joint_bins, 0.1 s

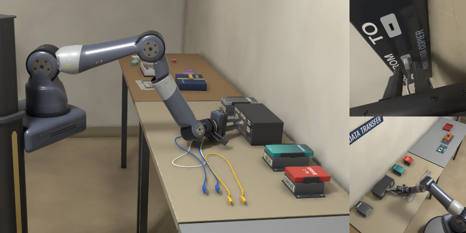R joints 58 83 64 134 62 115, 545 -509 53, 95 -31 -5, -4 5 -100, 20. Torso joints 535. Base. Camera -1222 -1277 696, 82 48 -31, 52 -85 5

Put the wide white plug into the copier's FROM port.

130 127 130 127 130 127 46 128 128 128 128
